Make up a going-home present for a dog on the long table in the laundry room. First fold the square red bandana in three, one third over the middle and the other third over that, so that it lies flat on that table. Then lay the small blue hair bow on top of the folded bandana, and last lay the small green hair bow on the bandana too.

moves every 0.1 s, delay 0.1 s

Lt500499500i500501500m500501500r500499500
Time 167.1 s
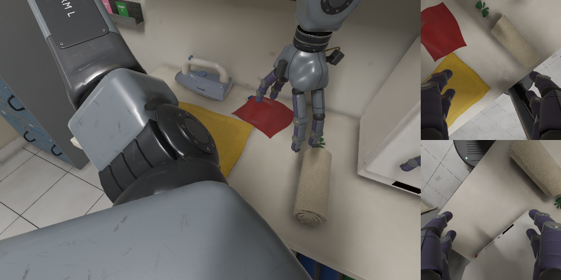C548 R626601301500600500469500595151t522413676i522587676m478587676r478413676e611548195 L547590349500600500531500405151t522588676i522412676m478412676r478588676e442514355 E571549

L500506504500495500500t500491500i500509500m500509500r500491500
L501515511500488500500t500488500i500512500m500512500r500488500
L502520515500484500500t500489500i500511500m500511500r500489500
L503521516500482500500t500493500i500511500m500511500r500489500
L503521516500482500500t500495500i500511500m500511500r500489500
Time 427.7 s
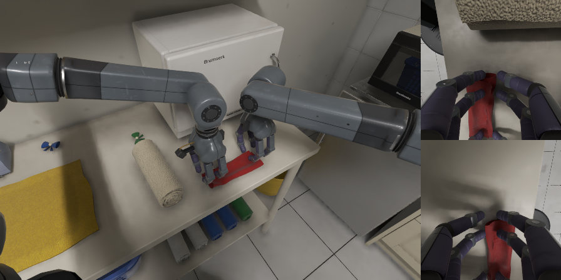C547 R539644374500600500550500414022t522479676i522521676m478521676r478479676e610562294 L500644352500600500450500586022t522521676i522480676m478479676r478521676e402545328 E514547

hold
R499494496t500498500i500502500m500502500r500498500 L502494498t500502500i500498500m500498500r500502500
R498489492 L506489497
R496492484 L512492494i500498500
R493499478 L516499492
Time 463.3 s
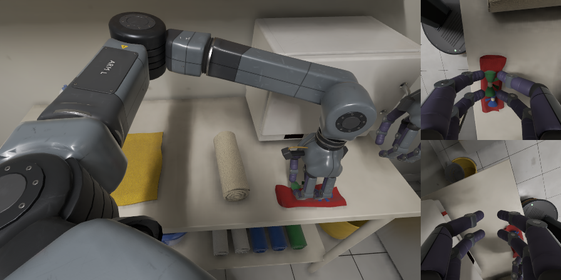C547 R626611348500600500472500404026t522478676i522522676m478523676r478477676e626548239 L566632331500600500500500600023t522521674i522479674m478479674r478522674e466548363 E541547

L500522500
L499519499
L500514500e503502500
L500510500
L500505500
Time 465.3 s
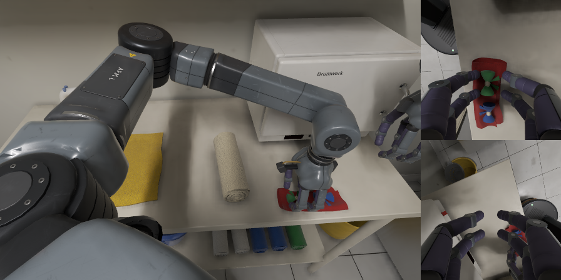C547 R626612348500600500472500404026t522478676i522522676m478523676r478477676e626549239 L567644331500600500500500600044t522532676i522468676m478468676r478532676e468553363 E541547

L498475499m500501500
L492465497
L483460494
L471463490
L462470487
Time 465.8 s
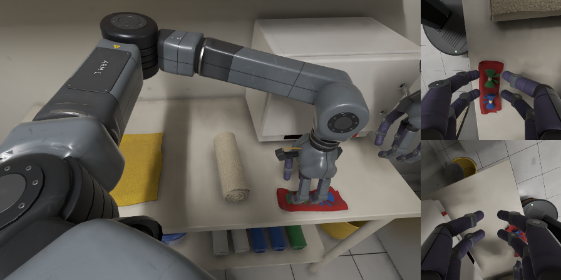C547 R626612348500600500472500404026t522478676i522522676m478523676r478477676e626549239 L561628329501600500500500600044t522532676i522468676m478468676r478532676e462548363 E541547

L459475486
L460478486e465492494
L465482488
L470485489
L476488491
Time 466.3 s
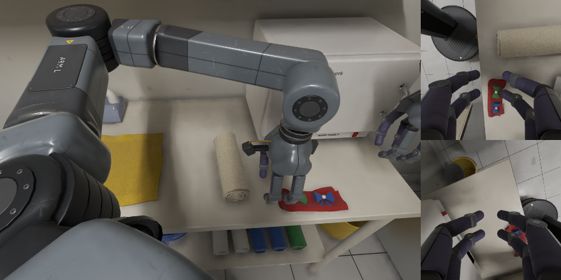C547 R626612348500600500472500404026t522478676i522522676m478523676r478477676e626549239 L540615323501600500500500600044t522532676i522468676m478469676r478532676e442544361 E541547

L481491494
L490495497
L497498499
hold
hold
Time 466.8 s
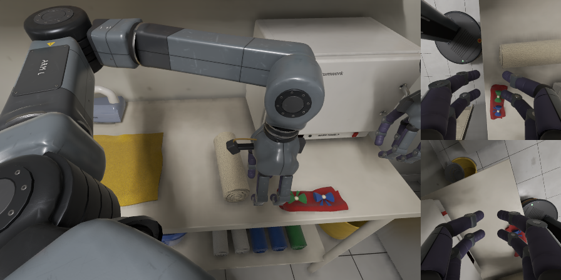C547 R626612348500600500472500404026t522478676i522522676m478523676r478477676e626549239 L533612320500600500500500600044t522532676i522468676m478469676r478532676e434544358 E541547

hold
hold
hold
hold
hold
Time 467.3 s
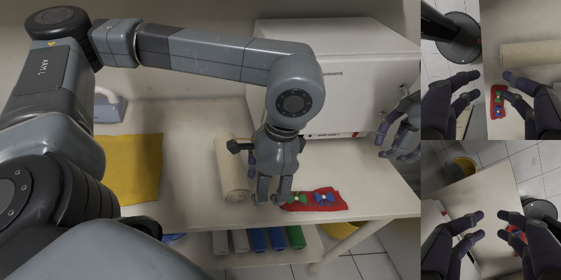C547 R626612348500600500472500404026t522478676i522522676m478523676r478477676e626549239 L533612320500600500500500600044t522532676i522468676m478469676r478532676e434544358 E541547

hold
hold
hold
hold
hold
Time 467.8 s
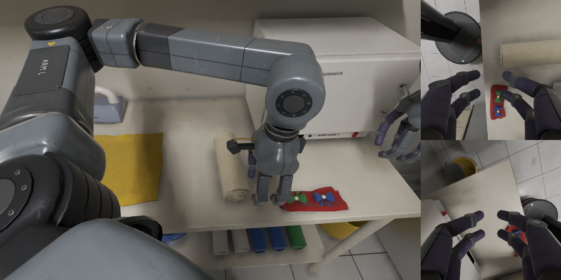C547 R626612348500600500472500404026t522478676i522522676m478523676r478477676e626549239 L533612320500600500500500600044t522532676i522468676m478469676r478532676e434544358 E541547

done
